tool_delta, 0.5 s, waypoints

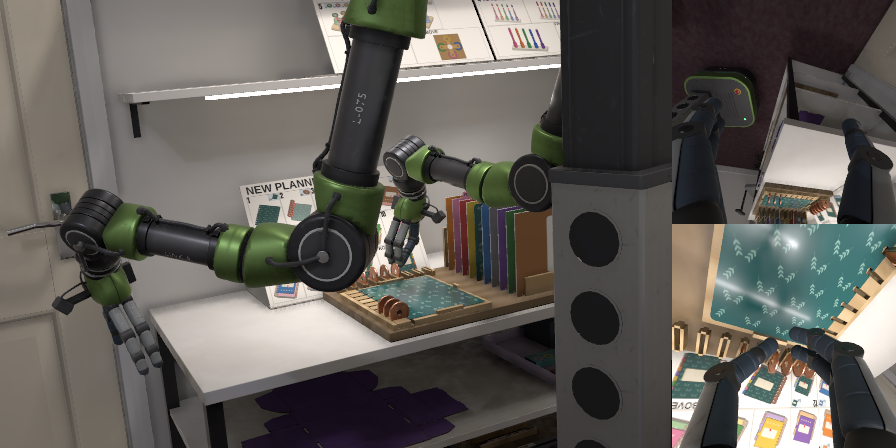R 108 419 1573, -28 96 -3, -54 -18 -82, 12, tips 0 -15 146, 12 14 146, -12 14 146. L -353 402 1087, 17 98 11, -56 0 83, 126, tips 0 75 145, 12 -74 147, -12 -74 147. Base. Camera 1295, -2 21 98, 100 8 0

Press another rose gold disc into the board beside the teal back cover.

R457440503523487553499t500500500i500500500m500500500 L500500500500500500500t500501500 B500500500
